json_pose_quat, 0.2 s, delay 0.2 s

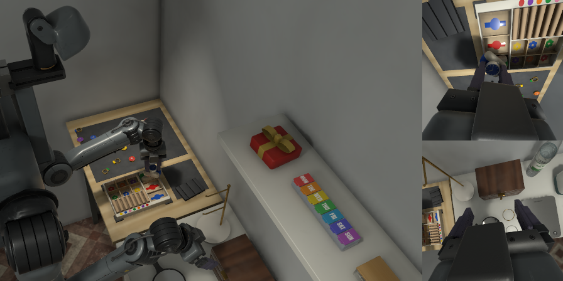R 441 -270 283, 59 0 -81, 0 -100 0, 94. L 481 212 93, 0 1 -100, -96 28 0, 33. Base. Camera 86 -762 1382, 38 57 -73, 88 -46 10
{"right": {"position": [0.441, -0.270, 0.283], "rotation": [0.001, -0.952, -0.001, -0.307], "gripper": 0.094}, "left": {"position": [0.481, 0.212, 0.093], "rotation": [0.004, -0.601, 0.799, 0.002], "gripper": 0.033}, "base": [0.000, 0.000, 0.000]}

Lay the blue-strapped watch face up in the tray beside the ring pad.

{"left": {"position": [0.469, 0.147, 0.088], "rotation": [0.000, -0.804, 0.594, 0.001], "gripper": 0.025}}
